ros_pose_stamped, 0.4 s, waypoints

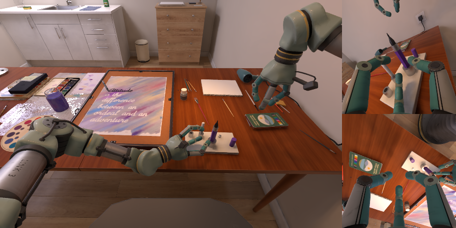R 535 -325 980, 0 0 -100, 5 100 0, 34, tips 0 -25 146, 22 13 147, -22 13 147. L 494 -123 839, 46 -89 0, -89 -46 0, 44, tips 0 30 147, 26 -15 147, -26 -15 146. Base. Head 0 42. Camera 110 -2 1310, 74 0 -67, 0 -100 0
right_pose: {position: {x: 0.5354, y: -0.3254, z: 0.9797}, orientation: {x: 0.023, y: 1.000, z: 0.002, w: 0.001}}
right_gripper: {position: 0.0341}
right_thumb: {thumb_x: 0.0000, thumb_y: -0.0250, thumb_z: 0.1464}
right_index: {index_x: 0.0215, index_y: 0.0126, index_z: 0.1468}
right_middle: {middle_x: -0.0217, middle_y: 0.0127, middle_z: 0.1467}
left_pose: {position: {x: 0.4944, y: -0.1229, z: 0.8387}, orientation: {x: 0.604, y: -0.368, z: 0.604, w: 0.368}}
left_gripper: {position: 0.0444}
left_thumb: {thumb_x: 0.0000, thumb_y: 0.0304, thumb_z: 0.1467}
left_index: {index_x: 0.0259, index_y: -0.0146, index_z: 0.1467}
left_middle: {middle_x: -0.0262, middle_y: -0.0153, middle_z: 0.1464}
base: {forward: 0.0000, left: 0.0000, turn_left: 0.000}
head: {pan: -0.001, tilt: 0.732}

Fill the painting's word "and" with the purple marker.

right_pose: {position: {x: 0.5355, y: -0.3250, z: 0.9795}, orientation: {x: 0.023, y: 1.000, z: 0.002, w: 0.001}}
right_thumb: {thumb_x: 0.0000, thumb_y: -0.0246, thumb_z: 0.1464}
right_index: {index_x: 0.0214, index_y: 0.0126, index_z: 0.1469}
right_middle: {middle_x: -0.0214, middle_y: 0.0133, middle_z: 0.1466}
left_pose: {position: {x: 0.4985, y: -0.1311, z: 0.8387}, orientation: {x: 0.604, y: -0.367, z: 0.604, w: 0.369}}
left_thumb: {thumb_x: 0.0000, thumb_y: 0.0306, thumb_z: 0.1467}
left_index: {index_x: 0.0262, index_y: -0.0148, index_z: 0.1468}
left_middle: {middle_x: -0.0262, middle_y: -0.0156, middle_z: 0.1468}
base: {forward: 0.0000, left: 0.0001, turn_left: 0.000}
